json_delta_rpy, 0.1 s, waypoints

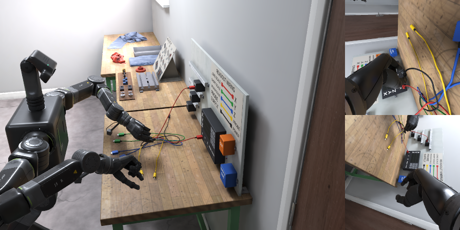R 374 -322 192, 67 -24 -71, 34 94 0, 19, tips 15 23 124, 15 71 126, 7 44 74, -10 41 66, -21 39 59. L 459 136 88, 77 13 -62, -17 99 0, 2, tips 12 -34 124, 16 -56 126, 7 -45 63, -10 -43 56, -22 -42 51. Base. Camera 363 -1252 908, 13 89 -44, 99 -16 -3

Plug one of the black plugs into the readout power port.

{"right": {"position": {"x": 0.0, "y": 0.3, "z": 0.1}, "thumb": {"thumb_x": -0.7, "thumb_y": 0.1, "thumb_z": 0.1}, "index": {"index_x": 0.3, "index_y": -1.0, "index_z": -0.1}, "middle": {"middle_x": -0.1, "middle_y": -0.1, "middle_z": -0.6}, "ring": {"ring_x": 0.0, "ring_y": 0.1, "ring_z": -0.1}, "little": {"little_x": 0.3, "little_y": -0.1, "little_z": 0.1}}, "left": {"position": {"x": 0.0, "y": 0.4, "z": 0.0}, "rotation": {"roll": -0.4, "pitch": 0.0, "yaw": 0.0}, "grip": 0.00, "thumb": {"thumb_x": 3.5, "thumb_y": -13.2, "thumb_z": -4.1}, "index": {"index_x": 2.7, "index_y": 12.7, "index_z": -4.2}, "middle": {"middle_x": 0.0, "middle_y": 0.8, "middle_z": 0.9}, "ring": {"ring_x": -0.1, "ring_y": -0.3, "ring_z": -0.2}, "little": {"little_x": 0.6, "little_y": 0.8, "little_z": 0.0}}, "base": {"forward": 0.2, "left": -0.8, "turn_left": 0.0}}
